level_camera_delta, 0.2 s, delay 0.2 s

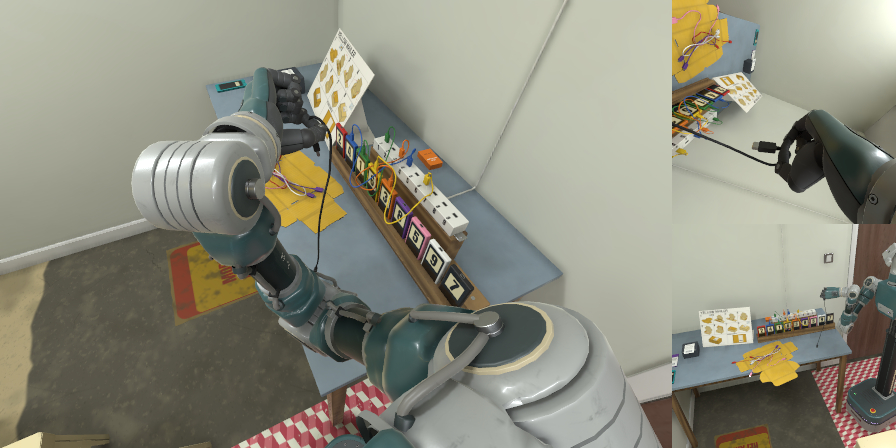R -24 227 368, 74 30 60, -61 -8 79, 0, tips 18 40 106, 20 49 107, 7 45 63, -10 43 56, -22 42 51. Base. Head -39 50. Camera 1509, 0 77 64, 100 0 0

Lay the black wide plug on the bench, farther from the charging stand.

R555582518489531522501t502518488i504484487m500500500r500500500l501500500 B500500500
